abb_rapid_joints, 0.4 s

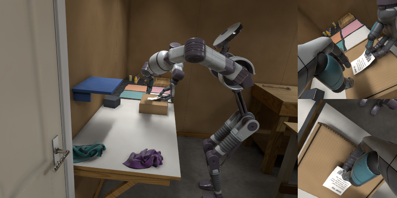R joints 129 30 -116 131 64 -73 -74, 590 -38 955, 85 -1 -52, -52 0 -85, 0, tips 22 48 152, 30 65 154, 6 64 154. L joints -37 141 49 102 -24 36 109, 686 52 1028, 1 -14 -99, -1 99 -14, 30, tips 21 -33 153, 30 -83 154, 6 -84 154. Torso joints 452. Base. Camera 603 1715 1509, 5 -95 -32, -99 -7 7
T_ROB_R: MoveAbsJ [129.0,30.4,-115.7,131.0,64.0,-73.3,-73.6], vmax, fine, tool0;
T_ROB_R: g_MoveTo 0.0;
T_ROB_R: Set_thumb [22.4,47.8,152.4];
T_ROB_R: Set_index [30.2,65.3,154.1];
T_ROB_R: Set_middle [6.0,63.5,153.9];
T_ROB_L: MoveAbsJ [-36.5,141.2,48.7,101.7,-23.9,36.1,108.6], vmax, fine, tool0;
T_ROB_L: g_MoveTo 29.7;
T_ROB_L: Set_thumb [21.3,-33.1,152.9];
T_ROB_L: Set_index [29.6,-83.0,154.4];
T_ROB_L: Set_middle [5.9,-83.5,154.4];
Set_torso [452.0];
Set_base [0.0,0.0,0.0];

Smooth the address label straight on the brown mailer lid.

T_ROB_R: MoveAbsJ [129.1,30.4,-115.7,131.1,64.1,-73.4,-73.7], vmax, fine, tool0;
T_ROB_R: Set_thumb [23.9,55.3,150.5];
T_ROB_R: Set_index [29.8,61.3,152.5];
T_ROB_R: Set_middle [6.5,61.3,153.1];
T_ROB_L: MoveAbsJ [-39.6,146.1,51.3,101.6,-31.8,32.8,117.7], vmax, fine, tool0;
T_ROB_L: g_MoveTo 29.5;
T_ROB_L: Set_thumb [21.4,-33.0,152.9];
T_ROB_L: Set_index [29.6,-83.2,154.5];
T_ROB_L: Set_middle [6.0,-82.8,154.5];
Set_base [0.1,0.1,0.0];
